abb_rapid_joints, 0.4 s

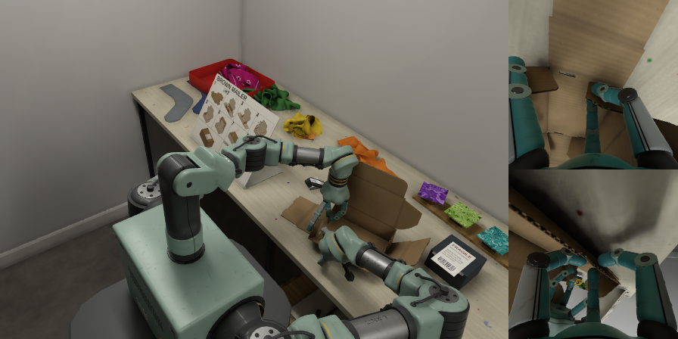R joints 86 23 -107 110 -147 57 134, 534 37 30, 40 45 -80, -72 70 3, 18, tips 0 -19 133, 14 8 133, -14 8 133. L joints 83 18 -86 61 -130 107 71, 627 134 38, -3 -1 -100, 47 88 -2, 62, tips 0 6 145, 85 -56 137, -7 -6 146. Torso joints 330. Base. Camera -149 -433 984, 48 61 -63, 80 -60 3
T_ROB_R: MoveAbsJ [86.5,23.1,-106.7,109.7,-146.8,57.0,133.8], vmax, fine, tool0;
T_ROB_R: g_MoveTo 18.4;
T_ROB_R: Set_thumb [0.0,-19.0,132.8];
T_ROB_R: Set_index [14.3,8.5,133.1];
T_ROB_R: Set_middle [-13.9,8.0,133.2];
T_ROB_L: MoveAbsJ [83.2,18.3,-86.3,61.3,-129.6,107.4,70.8], vmax, fine, tool0;
T_ROB_L: g_MoveTo 62.0;
T_ROB_L: Set_thumb [0.0,6.0,145.1];
T_ROB_L: Set_index [84.7,-56.0,136.6];
T_ROB_L: Set_middle [-6.9,-6.4,146.0];
Set_torso [329.6];
Set_base [0.0,0.0,0.0];

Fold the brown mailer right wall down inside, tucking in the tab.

T_ROB_R: MoveAbsJ [86.4,23.1,-106.7,109.6,-146.7,56.9,133.6], vmax, fine, tool0;
T_ROB_R: g_MoveTo 6.0;
T_ROB_R: Set_thumb [0.0,-12.1,132.0];
T_ROB_R: Set_index [12.3,7.3,132.6];
T_ROB_R: Set_middle [-6.2,3.5,132.3];
T_ROB_L: MoveAbsJ [83.0,17.8,-86.5,60.0,-129.1,106.9,68.7], vmax, fine, tool0;
T_ROB_L: g_MoveTo 47.0;
T_ROB_L: Set_thumb [0.0,0.1,142.2];
T_ROB_L: Set_index [84.5,-56.1,136.7];
T_ROB_L: Set_middle [0.5,2.8,140.8];
